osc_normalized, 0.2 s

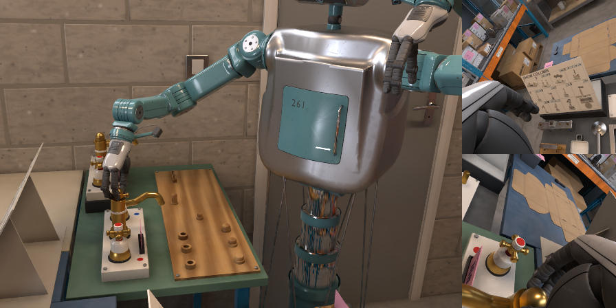R 521 -344 155, -1 0 -100, 94 35 -1, 20, tips 16 29 124, 22 63 125, 3 65 125. L 401 319 530, 0 0 -100, -100 0 0, 96, tips 15 12 123, 21 -106 124, 4 -106 125. Base. Camera 1289 598 696, -75 -56 -34, -61 79 3

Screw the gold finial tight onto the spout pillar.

[0.004, 0.001, -0.001, 0.000, -0.011, -0.582, 0.88, 0.000, 0.000, 0.000, 0.000, 0.000, 0.000, 0.000, 0.000, 0.000, 0.000, 0.000, 0.000, 0.000, 0.000, 0.000, -1.00, 0.000, 0.000, 0.000, 0.000, 0.000, 0.000, 0.000, 0.000, 0.000, 0.000, 0.000, 0.000]
